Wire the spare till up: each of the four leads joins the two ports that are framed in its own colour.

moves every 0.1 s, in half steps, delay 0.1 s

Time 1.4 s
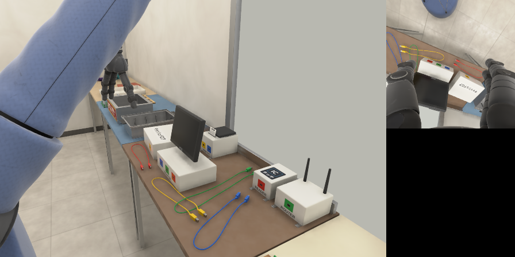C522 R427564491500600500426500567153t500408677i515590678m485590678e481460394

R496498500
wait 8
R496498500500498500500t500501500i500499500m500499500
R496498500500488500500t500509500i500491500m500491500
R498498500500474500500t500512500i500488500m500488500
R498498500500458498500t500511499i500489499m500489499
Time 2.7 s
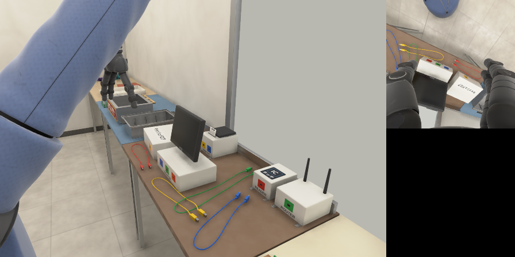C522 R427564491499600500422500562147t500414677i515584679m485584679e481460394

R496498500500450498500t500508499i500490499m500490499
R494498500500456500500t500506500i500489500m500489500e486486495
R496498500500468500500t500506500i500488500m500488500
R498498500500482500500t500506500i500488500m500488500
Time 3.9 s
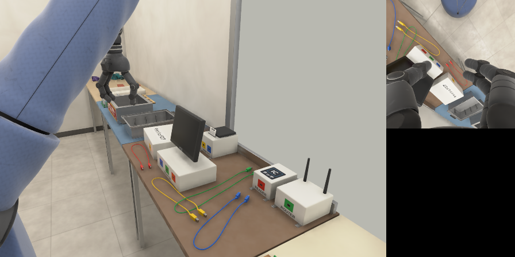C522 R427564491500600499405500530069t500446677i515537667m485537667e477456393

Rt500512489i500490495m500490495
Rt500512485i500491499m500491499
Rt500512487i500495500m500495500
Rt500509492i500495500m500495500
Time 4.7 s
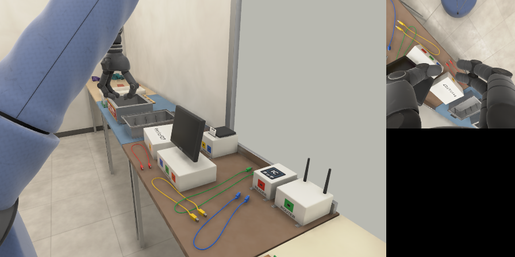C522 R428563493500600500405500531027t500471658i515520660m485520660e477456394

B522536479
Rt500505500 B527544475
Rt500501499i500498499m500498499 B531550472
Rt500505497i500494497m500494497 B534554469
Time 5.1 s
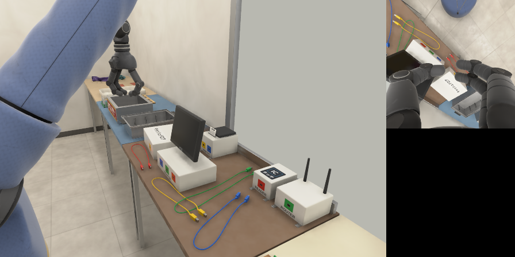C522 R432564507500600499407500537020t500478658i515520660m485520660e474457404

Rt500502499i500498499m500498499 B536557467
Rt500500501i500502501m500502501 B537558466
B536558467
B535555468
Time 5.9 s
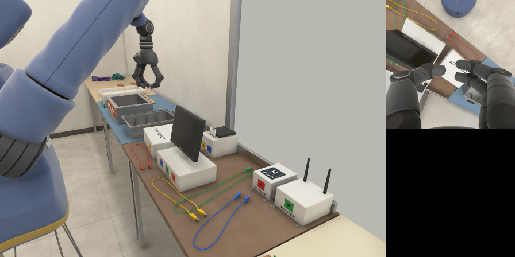C522 R449564544500600499415500553018t500479658i515520660m485520660e472456434

B514523487
B509514492
hold
hold
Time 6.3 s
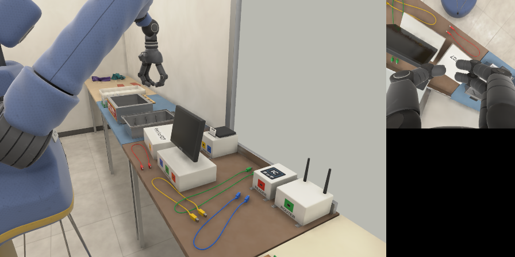C522 R453564551500600499417500556018t500479658i515520660m485520660e473456441

hold
hold
hold
hold
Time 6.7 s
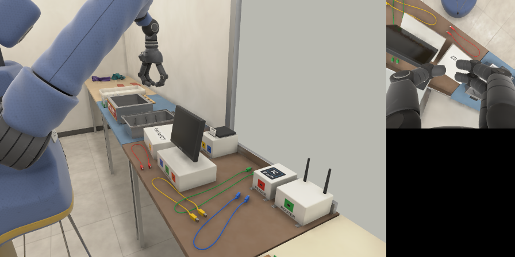C522 R453564550500600500417500556018t500479658i515520660m485520660e473456441

hold
hold
R492516492500492500500
R489538481500484498500
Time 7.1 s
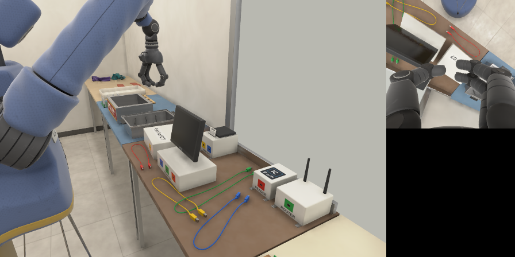C522 R453564550500600500417500556018t500479658i515520660m485520660e473456441

R486566471498474496500
R480584463498466496500e522520503
R476598457496462494500e520522507
R476602453496460492500e515522513
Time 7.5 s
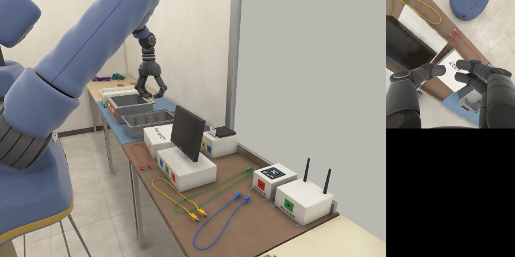C522 R450580543502600499407503537018t500479658i515520660m485520660e476459441

R474604453499458490500e513522519
R475606451499458488500e511522525
R475604451499458488500e506524530
R475604451501458488500e506528534
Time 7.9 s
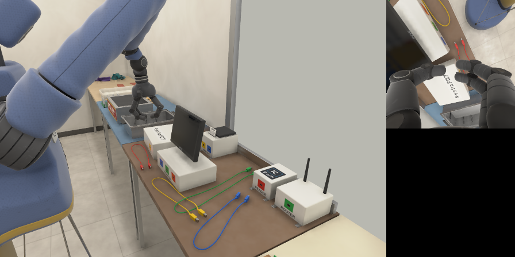C522 R446602532511599499401511507019t500479658i515520660m485520660e479463445

R477604451501458488500e508532536
R477604451503458490500e510538541
R476600453502460492500e514544541
R478590457502464494500e518546537
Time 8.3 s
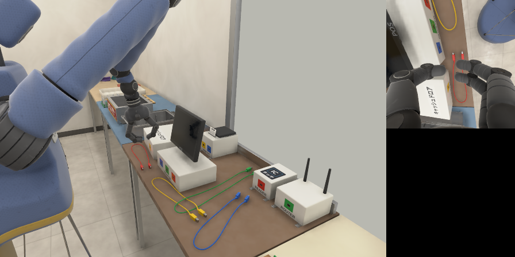C522 R441625522518598504405519476019t500479658i515520660m485520660e479470453

R484568465500472496500e517540527
R487546477500482500500e515530517
R493522490500492500500e512518507
R496506496e508508500
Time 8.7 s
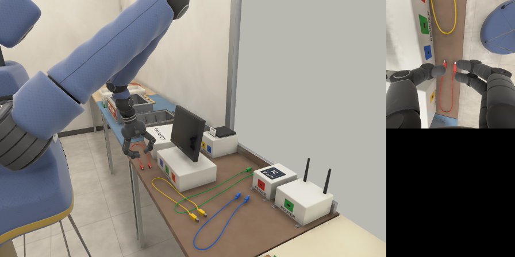C522 R439639515519598508411520460019t500479658i515520660m485520660e482477459

hold
R498496500500500500500
hold
R498498502
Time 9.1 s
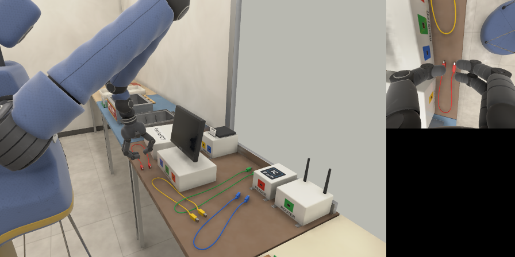C522 R439639515519598509411521459019t500479658i515520660m485520660e482478460

hold
hold
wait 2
R493516510
R489534519500502500500
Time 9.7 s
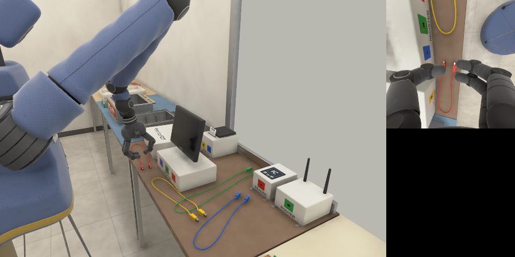C522 R439639515519598509411521459019t500479658i515520660m485520660e482478460

R484556531500504500500
R482564535500506500500e491556564
R484558531
R487540523502502498500
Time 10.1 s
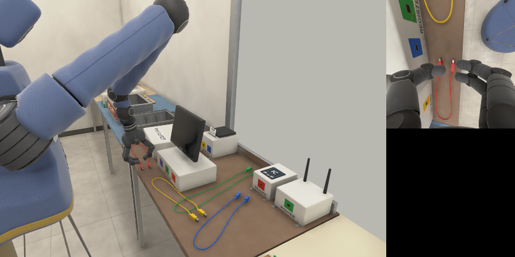C522 R436651522519598507410520462019t500479658i515520660m485520660e481487470

R493520512502502498500
hold
hold
hold
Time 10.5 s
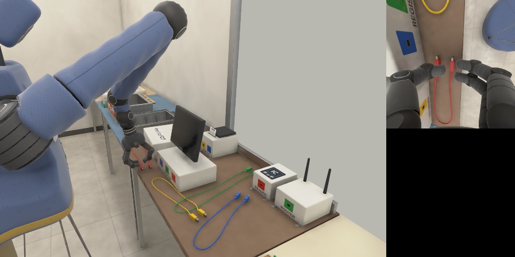C522 R435655524520598508409521463019t500479658i515520660m485520660e480492476

hold
R496512506500496500500
R493524512500492500500
R493528510500492500500
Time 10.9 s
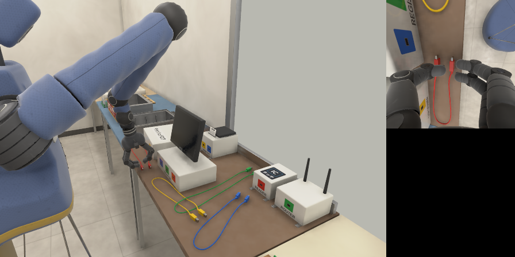C522 R435657525519598508410521461019t500479658i515520660m485520660e480493476

R496524504
R498514500
R498504500
hold
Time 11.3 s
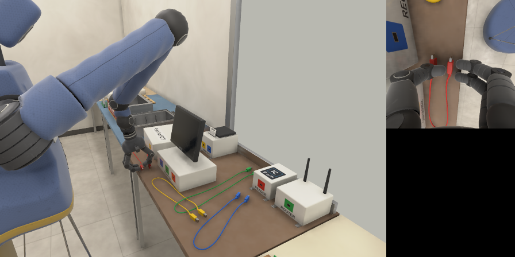C522 R435662526519598509411521459019t500479658i515520660m485520660e481498479

Rt500504500i500496500m500496500
Rt500505500i500495500m500495500
Ri500495500m500495500
Rt500504500i500495500m500495500
Ri500495500m500495500
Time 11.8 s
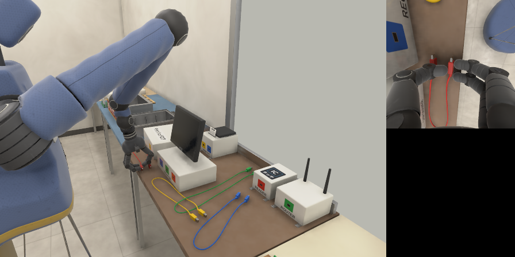C522 R435662526519598509411521459010t500483658i515515660m485515660e481498479

Rt500499500i500499500m500499500
Rt500501498i500499498m500498498
Rt500504497i500497497m500496497
Rt500506496i500495497m500495497
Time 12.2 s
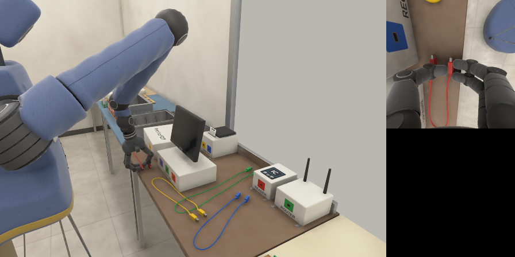C522 R434662526519598509411521459008t500483658i515513660m485513660e481498479

hold
Rt500506498i500495498m500494498
hold
Rm500494497
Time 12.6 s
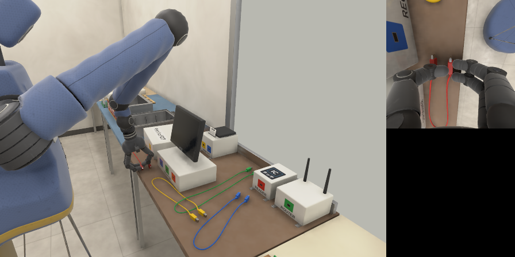C522 R435662526519598509411521459006t500485657i515513659m485513660e481498479

hold
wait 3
R500500500
hold
hold
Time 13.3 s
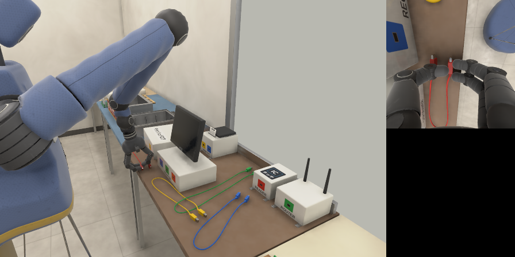C522 R435662526519598509411521459006t500485657i515513660m485513660e481498479

hold
R496478498e497482490
R497458490e499464476
R504450468498498504500e519460451
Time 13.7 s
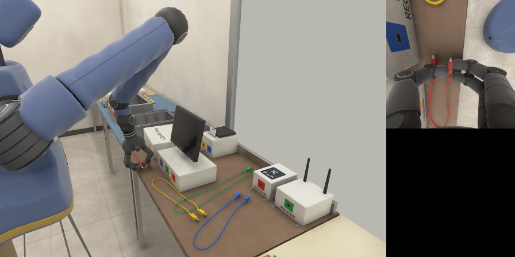C522 R435659525519598509411521459006t500485657i515513660m485513660e480496478

R517454445496496508500e540464428
R528462427495494510500e557472409
R535468416493492510500e563478399
R541474408493490512500e568484387
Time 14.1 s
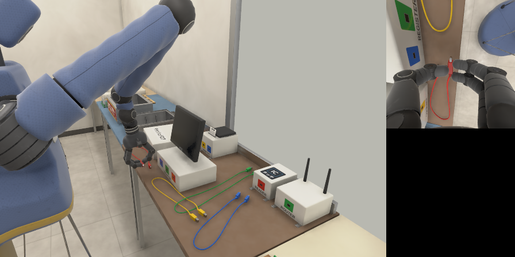C522 R438651515515599508411516456006t500485657i515513660m485513660e487488464

R547478404493488512500e567488377
R554484397491486510500e567494369
R558490393491484510500e561500361
R564492389491482510500e556502353
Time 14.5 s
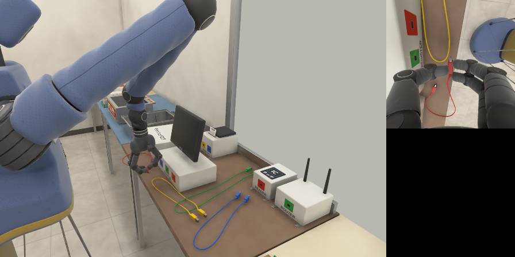C522 R450646491505600504416506447006t500485657i515513660m485513660e500485439

R566494389491482510500e548504350
R570492392492478508500e536504352
R576494398492474506500e526506357
R589496411494464504500e515508367
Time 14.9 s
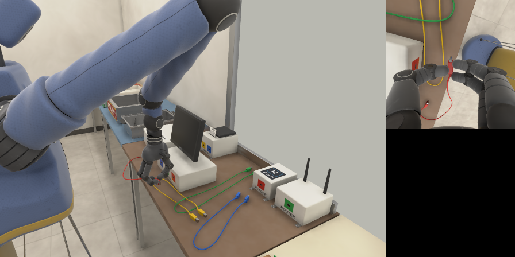C522 R464645468498600499425498434006t500485657i515513660m485513660e510485407

R602496427496456500500e508508380
R615498452500446496500e503510400
R622500474502440494500e506520416
R628500497504438494500e523560415
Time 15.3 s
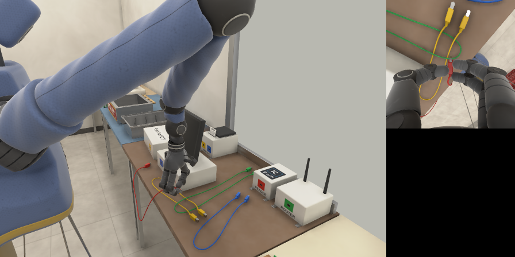C522 R486645454497600498452497412006t500485657i515513660m485513660e512487380

R629500515504440494500e541602414
R626500533504444496500e546620434
R622498547504446496500m500493496e542618464
R617498556504448496500e536604492
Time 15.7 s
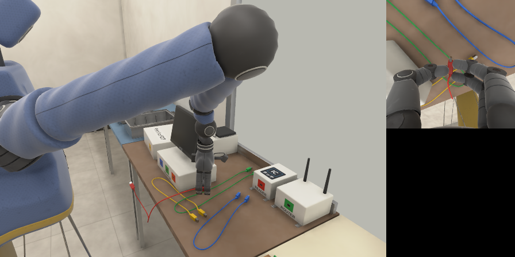C522 R514646458498600502493502400006t500485657i515513660m485513660e519504363

R615496564504450496500e527564523
R606498574504452496500e517522557
R594500587504450498500e514504583
R565506602504452498500
